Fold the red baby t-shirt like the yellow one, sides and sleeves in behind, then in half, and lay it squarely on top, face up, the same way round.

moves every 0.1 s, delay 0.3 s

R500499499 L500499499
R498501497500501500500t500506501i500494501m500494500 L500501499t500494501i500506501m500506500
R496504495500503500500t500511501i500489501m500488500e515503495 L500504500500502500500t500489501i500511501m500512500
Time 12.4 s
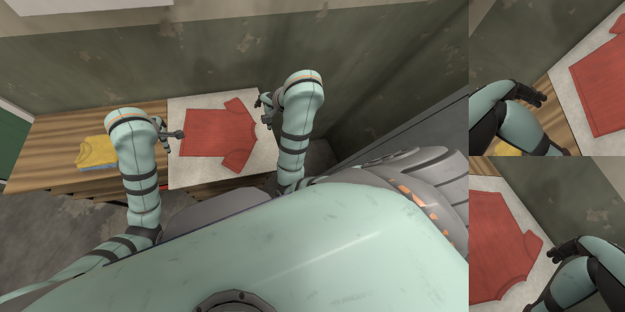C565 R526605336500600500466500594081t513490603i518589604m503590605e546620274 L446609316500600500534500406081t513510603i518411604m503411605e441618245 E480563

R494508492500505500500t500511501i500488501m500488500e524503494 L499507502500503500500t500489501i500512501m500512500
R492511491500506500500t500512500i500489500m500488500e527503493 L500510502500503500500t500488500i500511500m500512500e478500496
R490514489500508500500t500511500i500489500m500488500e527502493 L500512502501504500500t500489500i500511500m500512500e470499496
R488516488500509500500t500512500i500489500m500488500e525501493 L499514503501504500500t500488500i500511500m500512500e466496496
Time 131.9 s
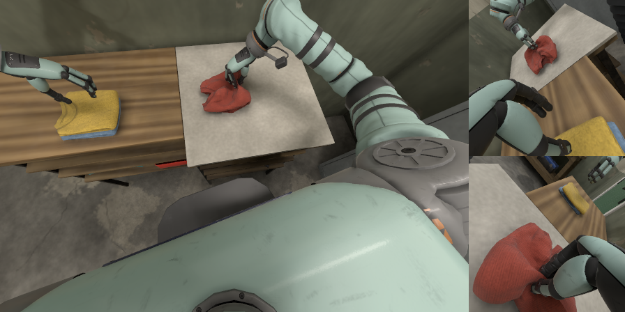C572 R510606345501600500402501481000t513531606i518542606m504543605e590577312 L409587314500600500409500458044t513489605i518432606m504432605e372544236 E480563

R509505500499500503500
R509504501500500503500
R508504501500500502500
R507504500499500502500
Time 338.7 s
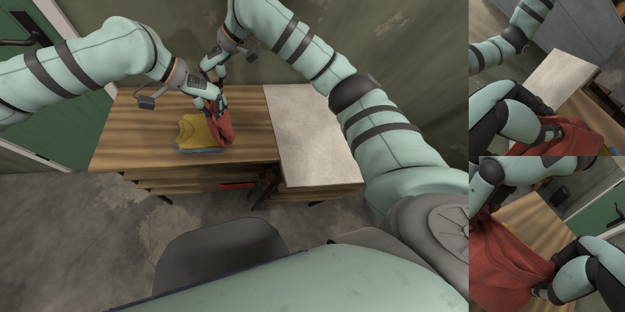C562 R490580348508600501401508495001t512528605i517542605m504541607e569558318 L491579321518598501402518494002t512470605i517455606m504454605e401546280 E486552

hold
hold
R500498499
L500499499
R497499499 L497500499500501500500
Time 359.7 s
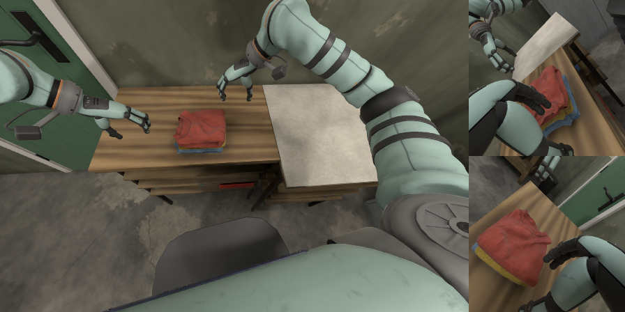C562 R505582343506600500401506510062t513502605i518577605m503576605e588560312 L438585311505600502406505468055t513494604i518427605m503427605e372541244 E486552

hold
hold
hold
hold
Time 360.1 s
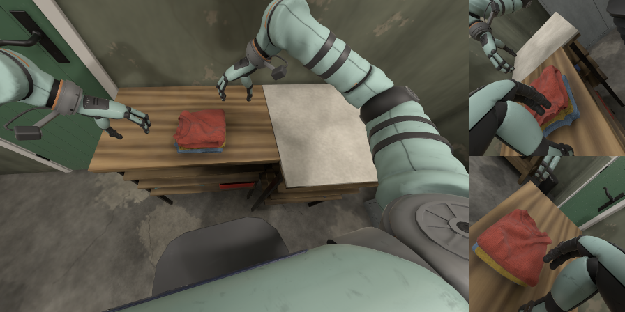C562 R505582343506600500401506510062t513502605i518577605m503576605e588560312 L438585311505600502406505468055t513494604i518427605m503427605e372541244 E486552

done
